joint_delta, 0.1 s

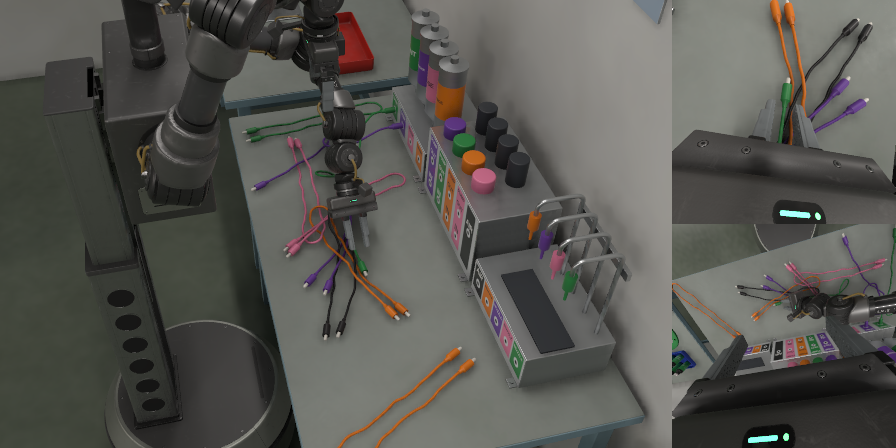R joints 163 11 -125 115 -41 58 -163, 374 -97 507, 0 0 -100, 0 100 0, 110. L joints 75 8 -109 93 -31 -12 -101, 455 -110 53, 4 -61 -79, -100 -6 -1, 25. Torso joints 785. Base. Camera 117 -1380 1420, 15 69 -70, 97 -22 -1

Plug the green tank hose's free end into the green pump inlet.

L484482500471508501499500 B500500500
